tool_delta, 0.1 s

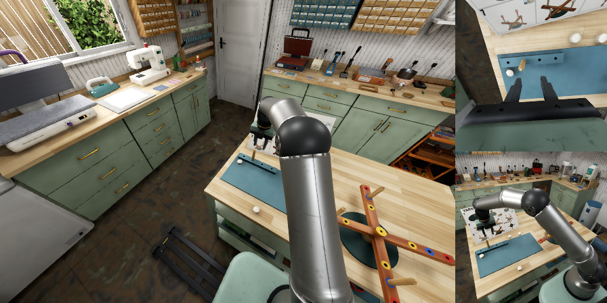R 167 548 562, 0 100 0, 85 0 -52, 40. Base. Camera 728, 0 73 68, 100 0 0

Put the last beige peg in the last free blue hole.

R511476519501500500500 B500500500
